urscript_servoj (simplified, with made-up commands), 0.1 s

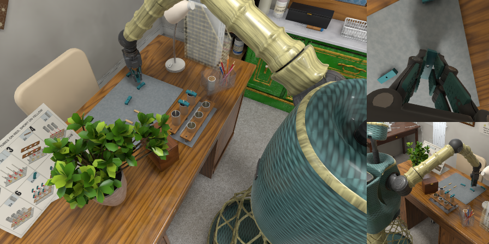R joints 120 20 -3 75 -11 -43 38, 861 -477 86, 1 -1 -100, -75 -66 0, 15. Torso joints 647. Base. Camera 296 335 942, 21 -56 -80, -95 -32 -3
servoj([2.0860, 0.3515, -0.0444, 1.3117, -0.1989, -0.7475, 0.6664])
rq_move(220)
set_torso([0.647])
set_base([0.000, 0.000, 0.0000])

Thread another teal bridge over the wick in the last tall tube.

servoj([2.1857, 0.3288, -0.0624, 1.4809, -0.2291, -0.6890, 0.6383])
rq_move(255)
set_base([0.000, 0.000, 0.0001])
